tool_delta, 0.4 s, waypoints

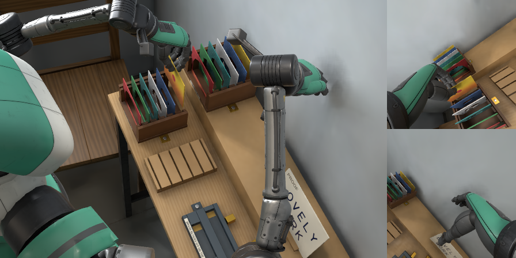R 242 898 610, 0 100 0, 75 0 67, 96, tips 15 -12 123, 21 106 124, 4 106 125, -13 107 122, -28 104 102. L 29 1079 813, 6 99 -10, -94 2 -34, 0, tips 15 -39 124, 21 -54 125, 5 -54 125, -12 -52 122, -27 -51 109. Camera 1254, 6 86 51, 100 -7 0

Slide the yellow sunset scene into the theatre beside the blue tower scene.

R500500500 L498501522500500500500t500497499i499501500m499501501r500501500l500500500
